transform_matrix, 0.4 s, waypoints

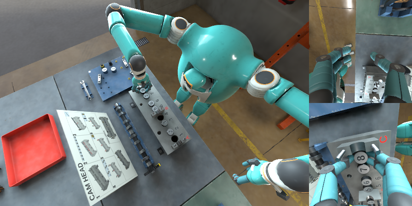R 353 -209 109, -1 0 -100, -92 39 1, 28, tips 0 -23 145, 12 22 147, -12 21 147. L 380 384 211, 0 1 -100, 97 -26 -1, 46, tips 0 33 146, 12 -31 147, -12 -31 147. Base. Camera 597 123 822, -29 -29 -91, -68 73 -1
right matrix: -0.394 -0.919 -0.005 0.353 -0.919 0.394 0.002 -0.209 0.000 0.005 -1.000 0.109; gripper: 0.028; thumb: 0.000 -0.023 0.145; index: 0.012 0.022 0.147; middle: -0.012 0.021 0.147
left matrix: 0.258 0.966 -0.004 0.380 0.966 -0.258 0.008 0.384 0.007 -0.006 -1.000 0.211; gripper: 0.046; thumb: 0.000 0.033 0.146; index: 0.012 -0.031 0.147; middle: -0.012 -0.031 0.147
base: 0.000 0.000 0.000

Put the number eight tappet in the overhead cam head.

right matrix: -0.387 -0.922 -0.004 0.353 -0.922 0.387 0.001 -0.209 0.001 0.004 -1.000 0.110; gripper: 0.042; thumb: 0.000 -0.032 0.146; index: 0.012 0.029 0.147; middle: -0.012 0.030 0.147
left matrix: 0.258 0.966 -0.004 0.379 0.966 -0.258 0.008 0.384 0.007 -0.006 -1.000 0.210
